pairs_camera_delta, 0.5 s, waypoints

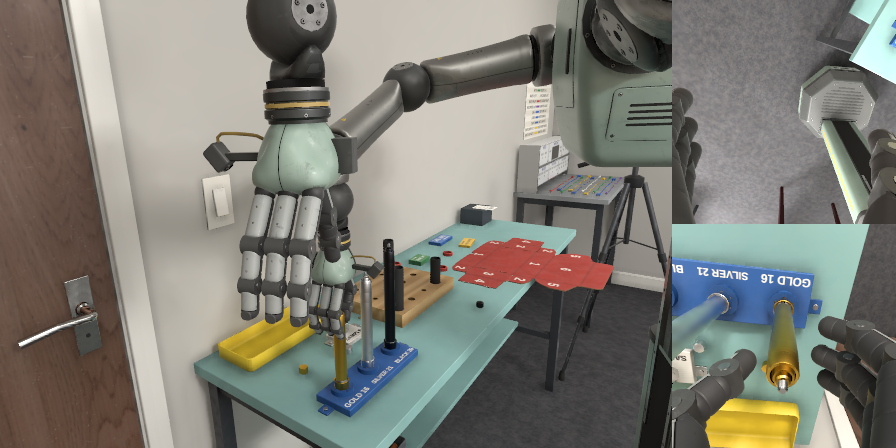R 5 183 831, 5 97 25, -47 24 -85, 42, tips 0 -31 145, 23 34 146, 0 29 147, -23 33 146. L -29 48 435, 4 97 26, 32 -26 91, 126, tips 0 76 145, 23 -74 147, 0 -74 147, -23 -74 147. Base. Camera 524, -4 -97 -26

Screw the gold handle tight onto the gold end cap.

R: position x=+1 y=+0 z=+0 rotation rx=-2.7 ry=-59.6 rz=-16.0 grip=+1 thumb thumb_x=+0 thumb_y=+0 thumb_z=+0 index index_x=+0 index_y=-5 index_z=+0 middle middle_x=+0 middle_y=+0 middle_z=+0 ring ring_x=+0 ring_y=-5 ring_z=+0 | L: position x=+0 y=+0 z=+0 | base forward=+0 left=+0 turn_left=+0.0
